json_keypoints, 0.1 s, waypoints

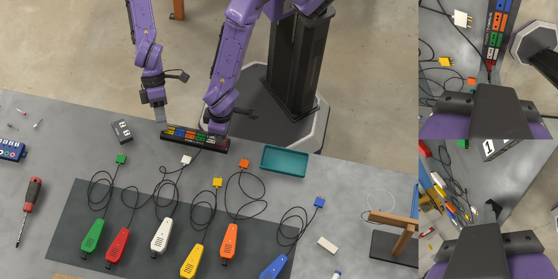R 533 222 35, 21 64 -74, -22 -70 -68, 0. L 414 350 57, 0 0 -100, -72 -70 0, 9. Camera 907 1185 1755, -24 -43 -87, -86 51 -2
{"right": {"points": [507.7, 145.0, 123.4, 535.4, 229.2, 41.8, 530.9, 215.1, 28.3]}, "left": {"points": [414.1, 350.3, 177.2, 403.9, 340.4, 57.2, 424.6, 360.4, 57.3]}}

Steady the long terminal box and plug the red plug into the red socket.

{"right": {"points": [507.6, 145.9, 120.0, 535.3, 229.6, 38.1, 530.9, 215.5, 24.6]}, "left": {"points": [415.2, 351.5, 176.1, 407.4, 344.4, 56.1, 421.6, 358.5, 56.0]}}
